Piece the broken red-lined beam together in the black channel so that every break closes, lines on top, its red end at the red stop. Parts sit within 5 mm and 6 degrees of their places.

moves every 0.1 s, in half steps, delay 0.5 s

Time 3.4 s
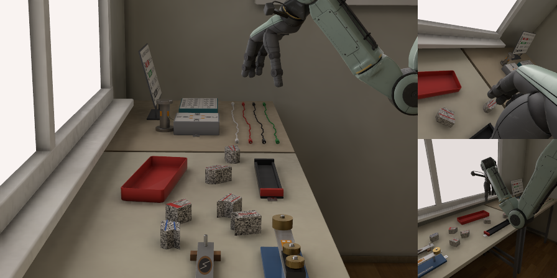C513 R534561678493600502450495587115t519487648i527625649m505626650r484626645e619565649

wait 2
Ri501500500m501500500r500488501
Ri502500500m502500500r500451492
Ri503500500m502500500r502430465
Rm502500500r503442438
Rr503474446
Rr501495471
Rr500500491
Ri500499500
R498504494t500504501i500494501m500496500
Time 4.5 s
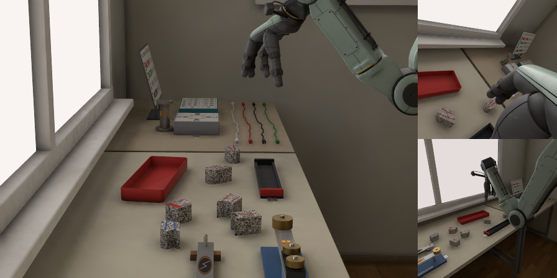C513 R534561678493600502450495587115t519487648i529625649m507626650r483590643e619565649

R494508487t500507501i500491501m500493500
R484516472501498502500t500510501i500489500m500490500
R474526454501496502500t500510500i500490500m500490500
R466536438501494504500t500510500i500490500m500489500
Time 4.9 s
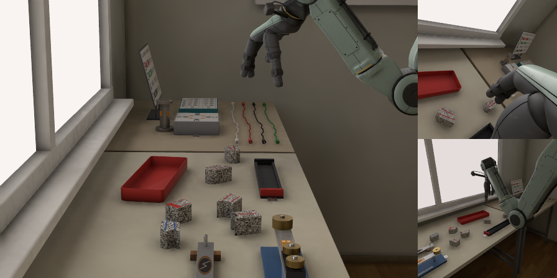C513 R534561678493600502450495587115t519487647i530625649m508626650r486548581e619565649

R460544427502490506500t500510500i500490500m500489500
R458548421503490508500t500510500i500489500m500489500
R458548421501490508500t500511500i500491500m500489500
R459550423501488508500t500509500i500496500m500495500
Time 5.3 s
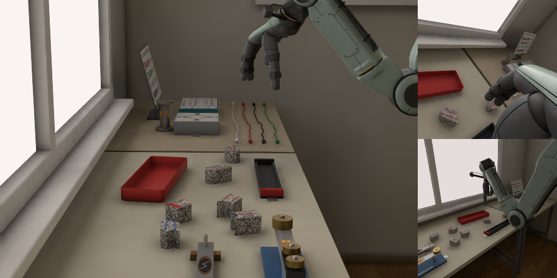C513 R532563675492600502450494586103t520494649i530615650m508619650r486549580e619566647

R459550423501488508500t500503500i500497500m500495500
R459552423501490508500t500503500
R459552423501490508500t500509499i500494499m500494499r500500499
R460552425499488509500t499500500i501500500m500499500r500499500
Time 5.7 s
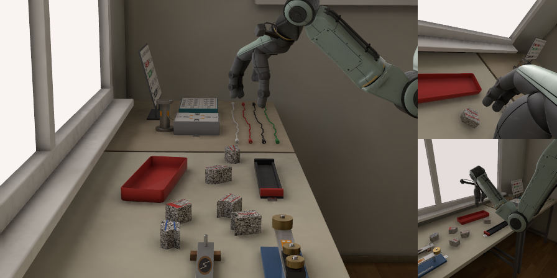C513 R524572659489599503445491583077t520507649i530601650m508605650r486549580e621566642

R460554425499488509500t500504500i500499500m500498500r500499500
R460556427501490508500t500497500i500503500m500502500r500500501
R461556429501490508500m500501500
R464556436498490507500
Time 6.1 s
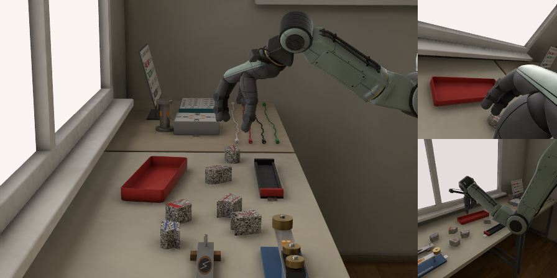C513 R514583642483599504439487578063t520515649i530596650m508597650r486549580e622566638

R470552449497494505500
R480540465499496504500
R489528480
R496516493
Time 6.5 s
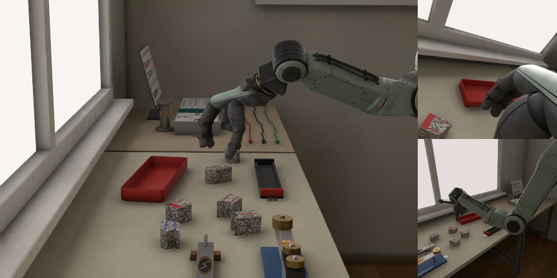C513 R506595625478597503434483573056t520519649i530594650m508595650r486548580e620565633

hold
hold
hold
R492500507
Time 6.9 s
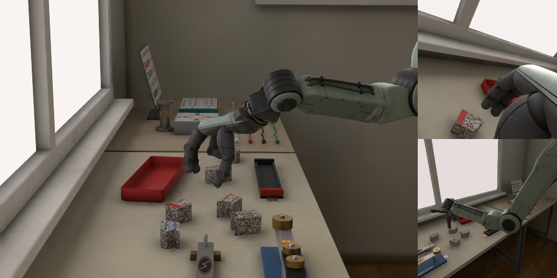C513 R499606614474597502431480569060t519517648i530596650m508596650r486548580e617563629

R482500517
R470502529
R460506537500502500500
R459524535
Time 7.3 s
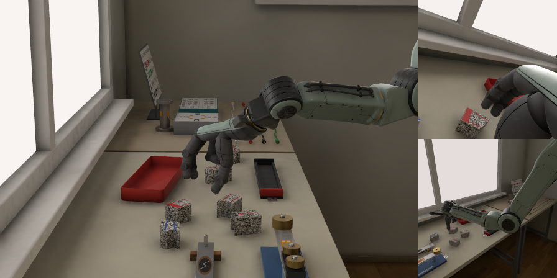C513 R498609613474596501431480569060t519517648i530596650m508596650r486548580e616563629

R468546530500502500500
R477556520
R485558511
R491550503
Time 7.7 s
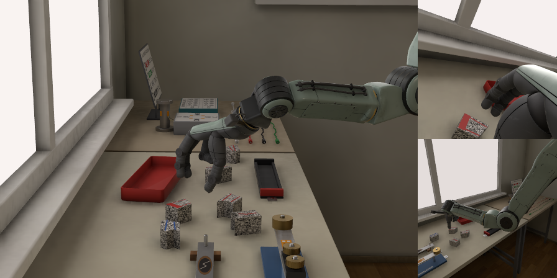C513 R494609617474597501431480569060t519517648i530596650m508596650r486548580e614562629

R496542499
R497528497
R499518498
R500510500
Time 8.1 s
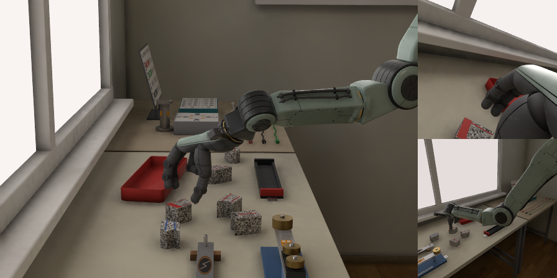C513 R487619623474597502432480570060t519517648i530596650m508596650r486548580e607558630

hold
hold
hold
Rt500504500i500497500m500497500
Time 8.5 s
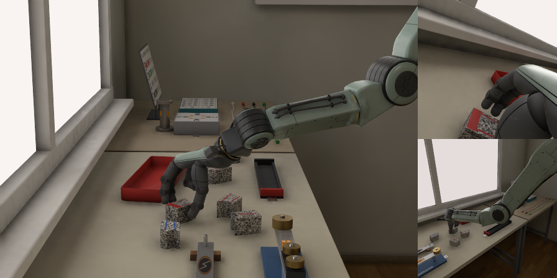C513 R485627623474597502432480570060t519517648i530596650m508596650r486548580e603556629

Rt500507500i500493500m500493500
Rt500510500i500490500m500490500
Rt500511500i500489500m500489500
Rt500510500i500489500m500489500
Rt500497500i500490500m500494500
Rt500503499i500500499m500499499r500500499
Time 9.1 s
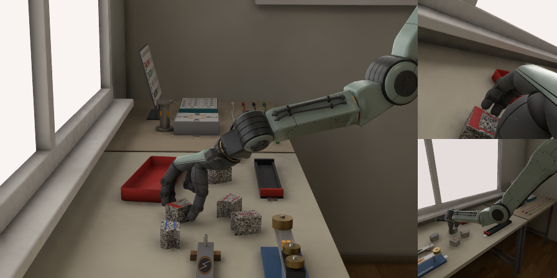C513 R485628623474596502432480570057t520518648i530594650m508594650r486548580e603556629

Rt501512498i499499499m500498498r500500496
Rt502519496i499499499m500496498
Rt501515497i499495499r500500496
R500494500t501516496i499491498m500491497r500500497
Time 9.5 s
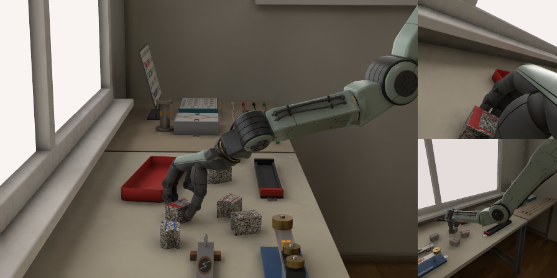C513 R485628623474596502432480570037t520527649i531583650m508583650r486548580e603556629

R500482500t501515497m500490497r500500497
R500466500r500500497
R500448500r500501497
R500446500
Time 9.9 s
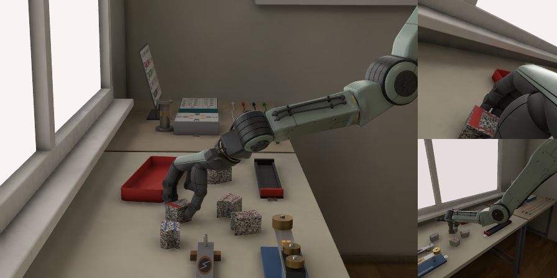C513 R486628623474597502432480570036t520529648i530584650m508584650r487548576e603556629

R500458500t501517496i500493499m499492498r500501497
R500476500
hold
Rr500501498
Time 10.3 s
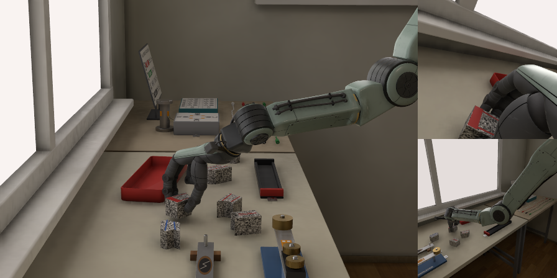C513 R486623623474597502432480570036t520528649i530583650m508582649r487548572e604557629

hold
hold
R503488503
R509478508500498500500
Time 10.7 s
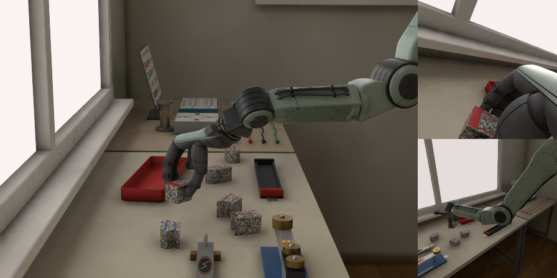C513 R486615623474597502432480570036t520528649i531583650m508583650r486550569e606558630

R522474522500494500500
R538472538500488500500
R553474552498480501500
R564478563498476501500
R567484568500472500500
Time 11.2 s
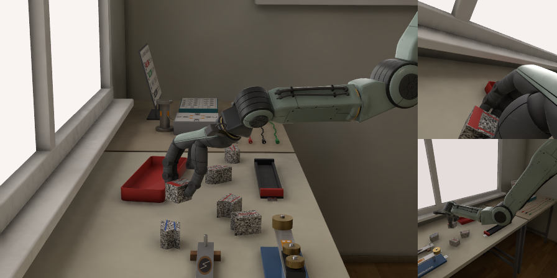C513 R486615623474597502432480570036t520528649i531583650m508583650r486551568e606558630

R567488568500470500500
R567494568500470500500
R568498570500472500500
R570500569500472500500
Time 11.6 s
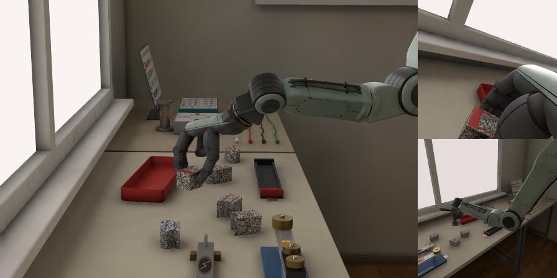C513 R493609630474596499425481564036t520528649i531583650m508583650r486551568e617564636

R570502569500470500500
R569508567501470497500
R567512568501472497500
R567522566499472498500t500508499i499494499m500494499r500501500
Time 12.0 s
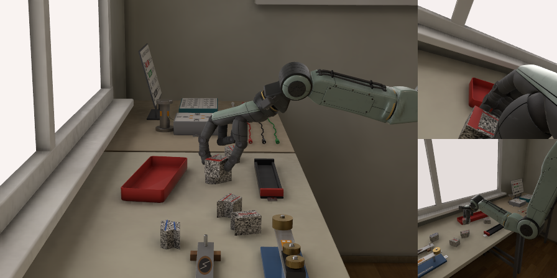C513 R507606643475596493414481548036t520528649i531583650m508583650r486551568e636570645

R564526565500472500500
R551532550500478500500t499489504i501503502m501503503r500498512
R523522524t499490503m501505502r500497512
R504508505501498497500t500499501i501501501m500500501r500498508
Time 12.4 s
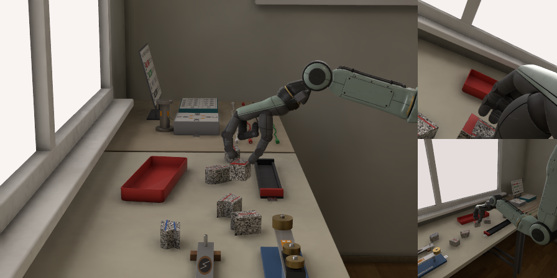C513 R524607661477596487405481525020t520538646i530578649m507577648r486551568e650572647

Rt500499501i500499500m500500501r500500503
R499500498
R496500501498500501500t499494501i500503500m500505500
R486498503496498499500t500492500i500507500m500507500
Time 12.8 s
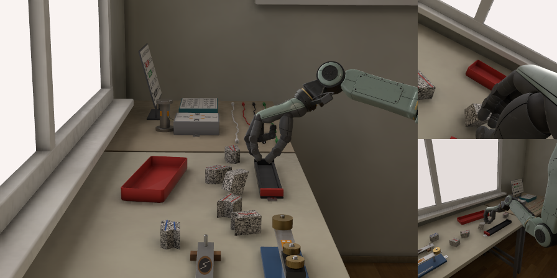C513 R537612674479596483402480506011t520543646i530574649m508573648r487550570e654572647

R474496505491494499500t500490500i500510500m500510500
R462498507482488498500t500489500i500511500m500511500
R453498510475484496500t500489500i500511500m500511500
R447496512472482493500t500490500i500510500m500510500
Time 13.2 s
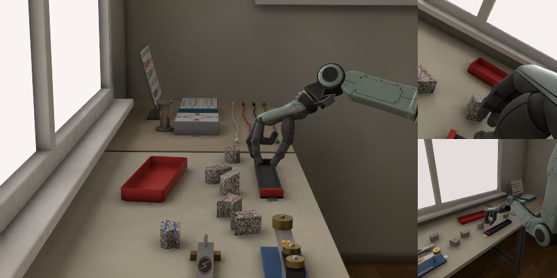C513 R538613675481597483402481505019t520537649i531576650m508575650r487548579e654572647

R446496510470480491500
R448498509472480493500
R453502510477482493500
R458504508478486493500
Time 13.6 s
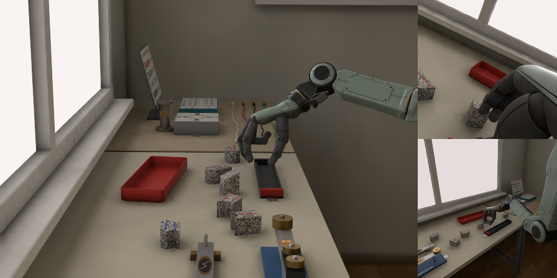C513 R534613675482596477402482503036t520528649i531584650m508584650r487549580e647572651

R464504506483488493500
R473506503490492497500
R484508501496498499500
hold
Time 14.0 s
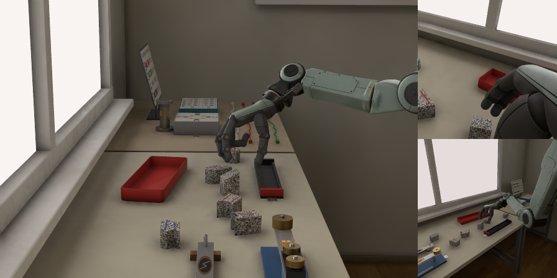C513 R523612676492589455401487492059t519518649i531595650m508595650r487549580e627566665

R500502500500500500500
hold
R500500500
hold
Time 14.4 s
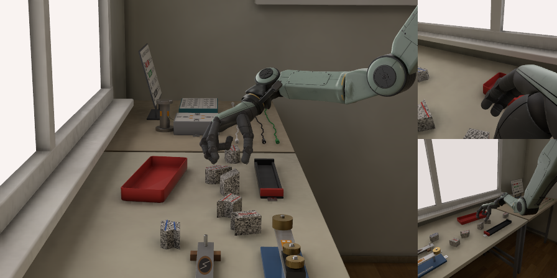C513 R514613677503581441402490482060t519517649i531596650m508596650r487549580e612558674

R501508496
R502520493
R502538489
R504550486
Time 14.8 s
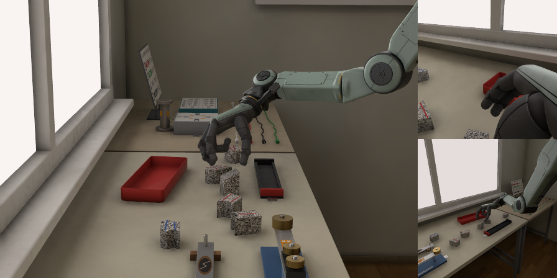C513 R513614677503580440402490482060t519517649i531596650m508596650r487549580e611557675

R502548489
R502540493
R501528497
R501520497
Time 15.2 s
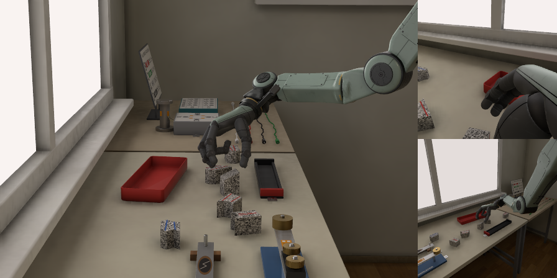C513 R513616676503580440402490482060t519517649i531596650m508596650r487549580e611558675

R500510500
hold
R500500500
hold
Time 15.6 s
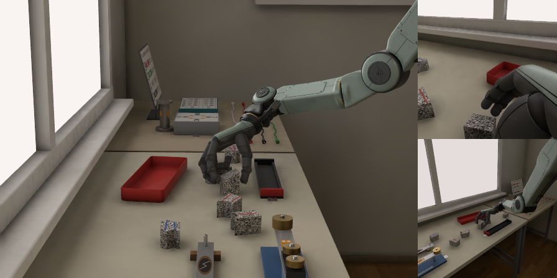C513 R514626674503580440402490482060t519517649i531596650m508596650r487549580e609557675

Rt500504500i500498500m500498500
Rt500508500i500495500m500494500
Rt500510500i500492500m500491500
Rt500511500i500490500m500490500
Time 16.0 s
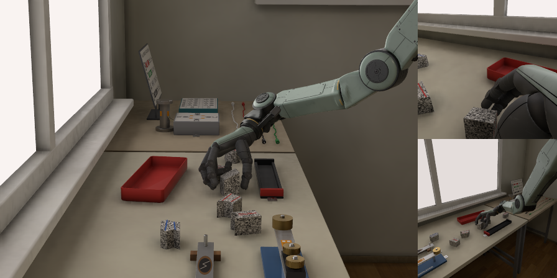C513 R514629674503580440402490482060t519517649i531596650m508596650r487549580e608556676

Rt500511500i500489500m500489500
Rt500502500i500489500m500489500
Rt500502499i500499500m500498499
Rt501510497i499498498m500497497r500500497
Rt501519495i499497498m500496497r500500496
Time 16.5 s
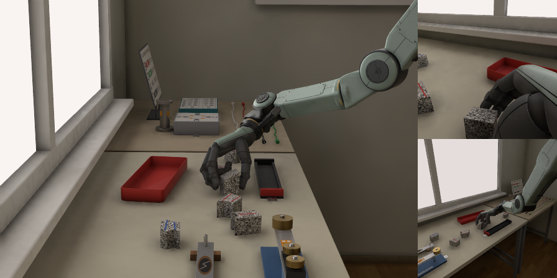C513 R514629674503580440402490482044t519526649i531589650m508588650r487549580e609556675

Ri499494498m500494497
R500496500t501517496i499492498m499492497r500500497
R500486500r500500497
R500478500503498501500r500500497
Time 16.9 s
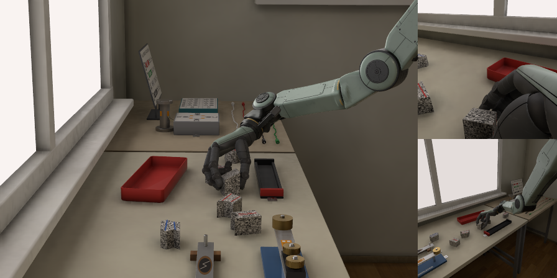C513 R514629674503580441402490482037t520526649i531583651m508583651r487549580e609556675

R501476496516488505500r500501497
R499478492530478509500i500492499m500492498r500501497
R498480488539472514500
R502486487542468517500r500501497
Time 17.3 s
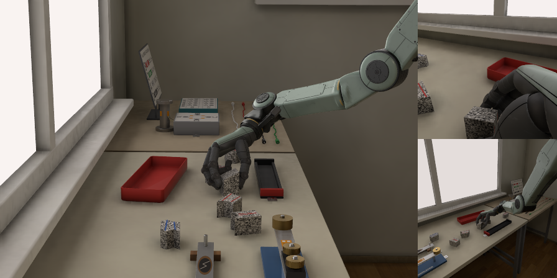C513 R514629674503580440402490482035t519530648i530584650m508584649r487549575e609556675

R504490488543466521500
R507492489542466524500
R507494489539466527500r500501498
R507496489537466530500
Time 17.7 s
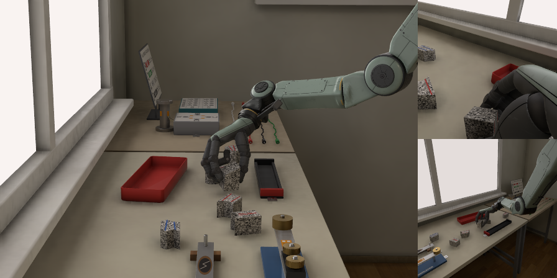C513 R514624673504587451404489472035t519530648i530584650m508584649r487550571e611558672

R509500490536468532500
R510502492533468535500
R513504494531466536500
R511506496530466538500
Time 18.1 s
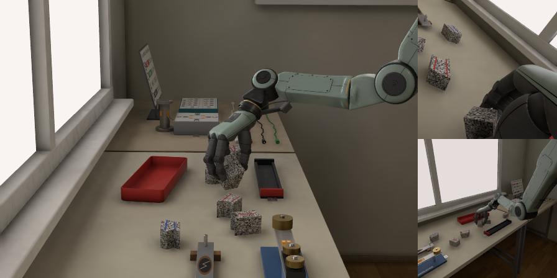C513 R514623672495599486419488443035t519530648i531584650m508584650r487551568e615562666

R512510498526468540500
R513512500522468541500
R511512501520470540500
R509512501517472537500
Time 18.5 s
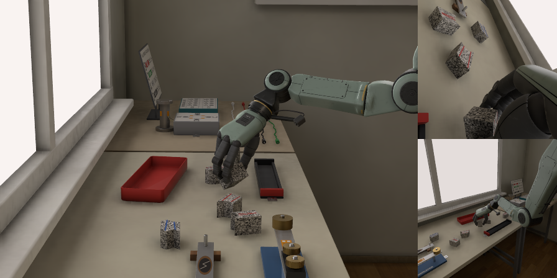C513 R515622671470595509440488421035t519530648i531584650m508584650r486551567e624566660

R507514502513474533500
R506518504510478530500
R503520503508484523500
R503518501503492509500
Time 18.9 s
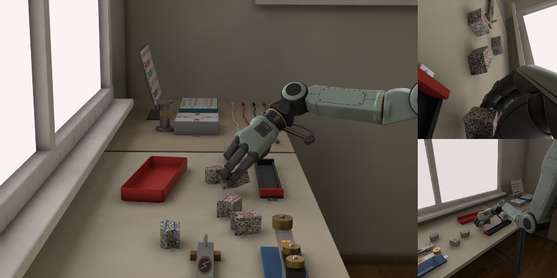C513 R517624671440579514465490407035t520530648i531584650m508584650r486551567e634569656

R502514499
R500510500
R500506500
hold
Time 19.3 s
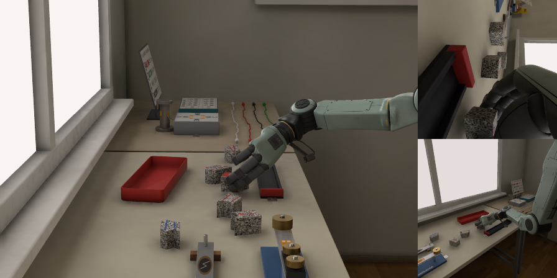C513 R517627671421560508484492402035t520530648i531584650m508584650r486551567e637570657

hold
Rt501508499i499496499m500496499
R499500498t501500500i500500501m500499500
R499498498t500499500i500501500m500501500
